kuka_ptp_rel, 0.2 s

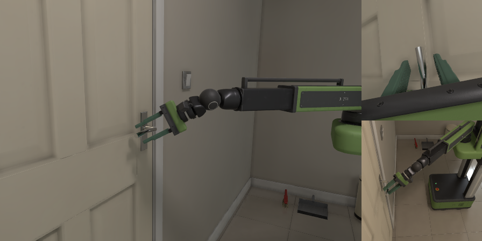R joints -46 185 -31 -33 -48, 745 604 1021, 79 40 -47, 47 11 88, 47. Torso joints 641. Camera 223 1337 1228, 45 -88 -18, -89 -46 2

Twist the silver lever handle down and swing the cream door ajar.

PTP_REL {A1 0.55, A2 7.7, A3 3.78, A4 -0.01, A5 -3.35}
